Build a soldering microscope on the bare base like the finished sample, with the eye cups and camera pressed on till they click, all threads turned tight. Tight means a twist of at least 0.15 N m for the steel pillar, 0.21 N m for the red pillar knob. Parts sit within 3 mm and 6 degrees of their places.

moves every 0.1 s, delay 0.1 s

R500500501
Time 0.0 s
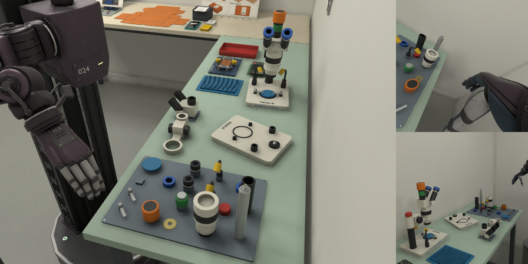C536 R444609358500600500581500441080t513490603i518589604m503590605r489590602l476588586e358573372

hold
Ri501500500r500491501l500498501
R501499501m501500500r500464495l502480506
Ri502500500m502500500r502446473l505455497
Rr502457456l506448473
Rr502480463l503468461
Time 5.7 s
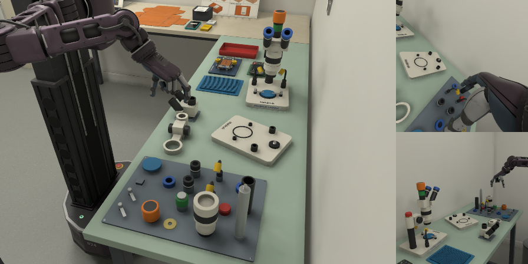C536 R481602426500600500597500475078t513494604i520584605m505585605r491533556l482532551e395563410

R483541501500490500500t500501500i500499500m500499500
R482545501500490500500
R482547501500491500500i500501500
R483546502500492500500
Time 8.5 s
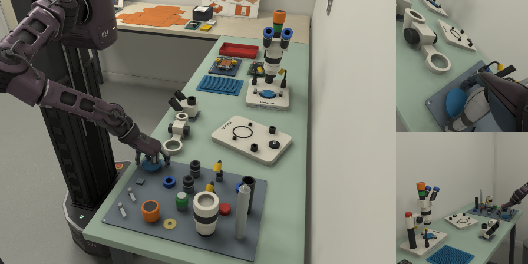C536 R465659426500600501600500497076t513495604i520584605m505584605r492533555l482533550e391575410

hold
Rt500506500i500495500m500495500
hold
Rt500505500i500495500m500495500
Rt500505500i500495500m500495500
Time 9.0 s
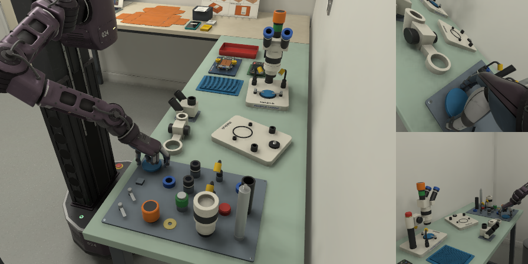C536 R465659426500600501600500497066t513501604i520579605m505580605r492533555l482533550e391575410

Rt500506500i500495500m500495500
Ri500495500m500495500
Rt500505500i500495500m500495500
Rt499500500i500495500m500495500
Rt500505500i500499500m500498500
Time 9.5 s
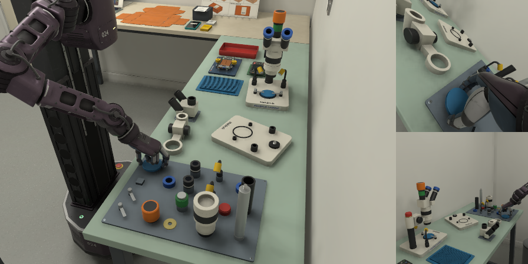C536 R465659426500600501600500497056t513505604i520574605m505574605r492533555l482533550e391575410

Rt500513499i500497500m500496499r500501498l500500499
Rt501521498i500494500m500494499r500500497l500500498
Rt501520498i499492500m500492499
Rt501520498i499489500m500489499r500500498l501500498
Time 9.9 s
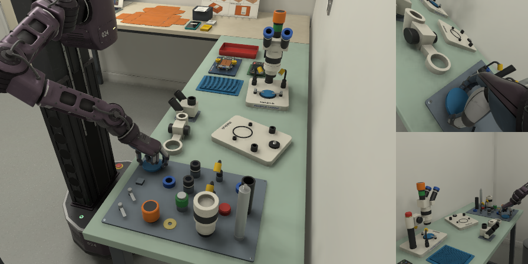C536 R465659426500600501600500497054t513507604i520573605m505574605r492534554l482533549e391575410

Rr500500498l501500498
Rr500500498
Rr500500498l500500498
hold
R500499501i499490499r500500498l500500498
R501495501
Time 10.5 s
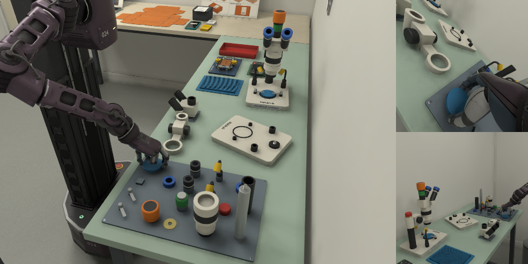C536 R465659426500600501600500497053t513507604i520572606m505573605r492533550l482533545e391575410

R503491503500499500500
R510485508499497500500
R519480514499495500500t502520498r500501499l500501499e511495498
R531479520500492500500e524496498
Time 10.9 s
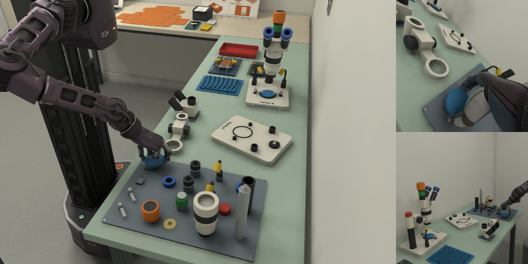C536 R468655428500600500600500499053t513507604i520572605m505573605r492533549l482533544e391574410

R540481525500490500500e536498499
R545485527500489500500e542499501
R548488527500489500500r500501499l500501500
R549492527500489500500
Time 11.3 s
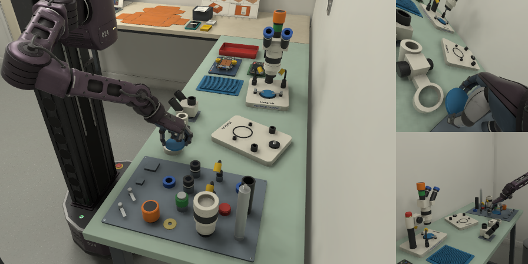C536 R485647438500600500599500514053t514507605i520572605m505573605r492534548l482534543e405573410

R549495527500490500500
R549498526500491499500
R549501525500491499500r499501500
R549504525500491500500
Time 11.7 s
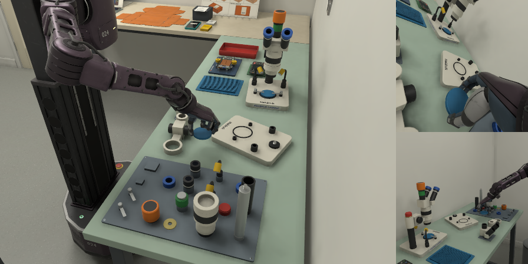C536 R506646449500600500596500529053t514507605i520572605m505573605r492535547l482535543e427573415

R549506525500491500500
R548509525500491499500
R544511522500492499500
R537511519500494499500
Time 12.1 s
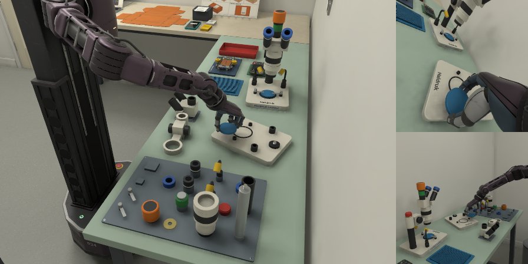C536 R527649460499600501591500541053t514507605i520572605m505573605r491536547l482535543e447577428

R529511516499495499500
R518509511499497500500
R510506507500498500500
hold
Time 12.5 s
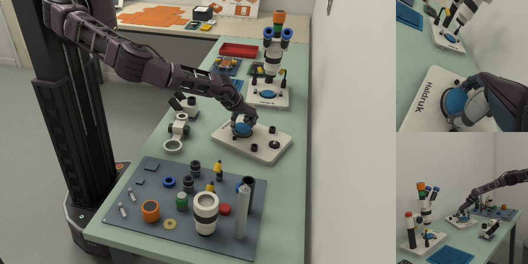C536 R538653466499600500588501547053t514507605i520572605m505573605r491536547l482535543e458585441

R500500501
Rt500520497
hold
hold
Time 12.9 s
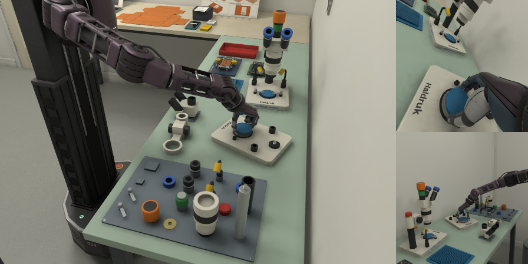C536 R539654466500600501588500548053t513507604i520572605m505573605r491536547l482535543e459586443

hold
hold
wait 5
R499500501496500498500
R498501501493500497500
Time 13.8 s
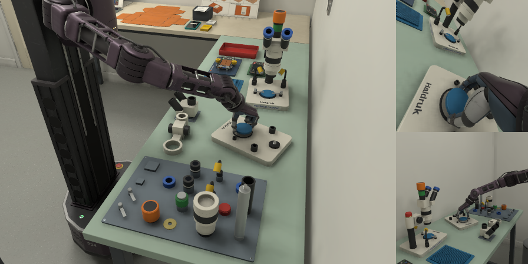C536 R539654466500600500588500548053t513507604i520572605m505573605r491536547l482535543e459586443

R498501502492500496500e503487498
R498502503492500496500
hold
hold
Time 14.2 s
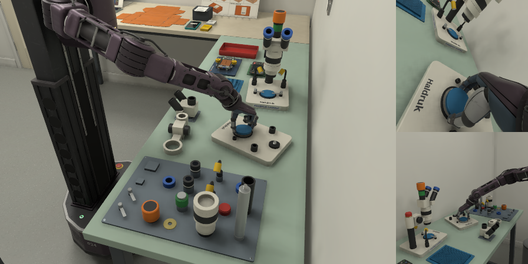C536 R539655466505599489588501548053t513507604i520572605m505573605r491536547l482535543e459581442

hold
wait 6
R499500501
R499501501
R500501501
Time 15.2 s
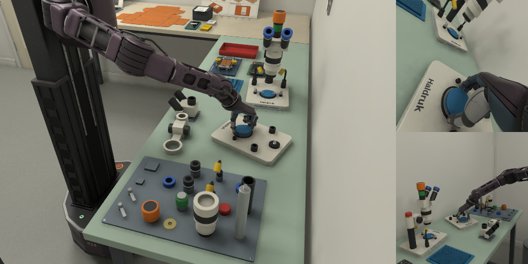C536 R538655466505599489588501548053t513507604i520572605m505573605r491536547l482535543e460581442

R500501502
R499501502
R498501503
hold
